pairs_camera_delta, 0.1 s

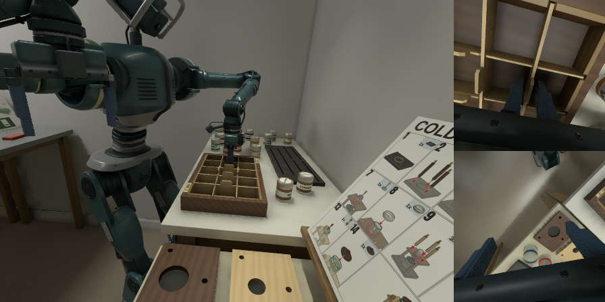R -264 -48 366, -6 95 32, 65 -21 73, 110. L 13 44 828, -5 95 31, 7 -31 95, 20. Base. Camera 347, 5 -95 -32

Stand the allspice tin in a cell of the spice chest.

R: position x=+0 y=+0 z=+0 | L: position x=+0 y=+0 z=+0 grip=+2
